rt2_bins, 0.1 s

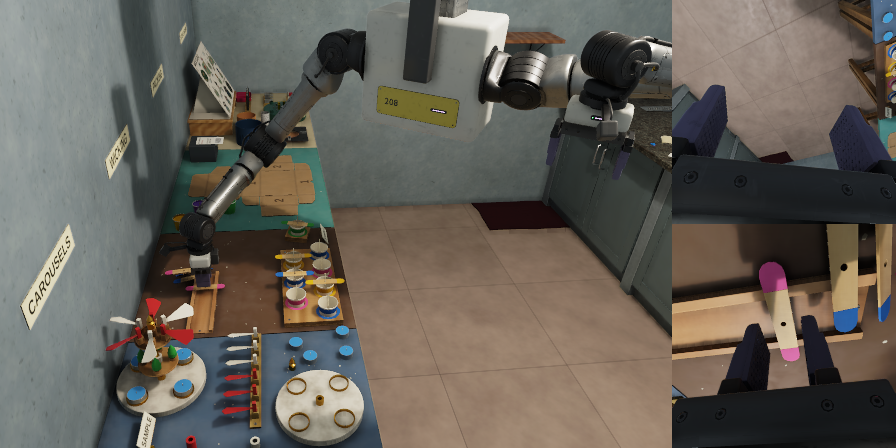R 382 -484 45, 0 0 -100, -80 -60 0, 32. L 368 402 627, 0 0 -100, 0 -100 0, 94. Base. Camera 1298 408 1000, -76 -39 -53, -47 88 3

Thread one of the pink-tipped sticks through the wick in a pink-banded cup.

0 128 128 123 128 128 130 169 128 128 128 128 128 128 0 128 128 128
